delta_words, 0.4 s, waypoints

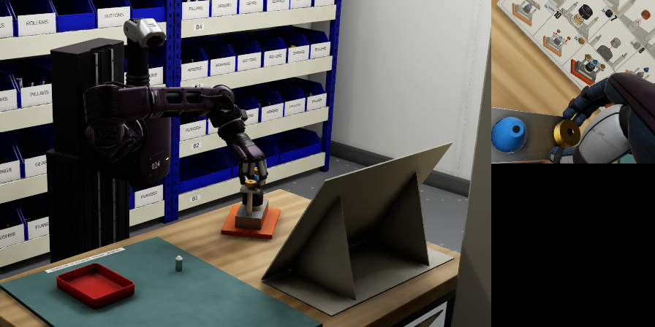R 37 633 1784, 0 100 1, 75 1 -66, 30, tips 13 18 105, 20 61 106, 6 61 105, -8 34 54, -18 33 49. Base. Camera 759, 1 31 95, 100 -4 0

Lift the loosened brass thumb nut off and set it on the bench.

R right 1 up 1 tipnear 1 cw 45 close 1t499500500i500500500m500499500r500500501l500500501 B500500500
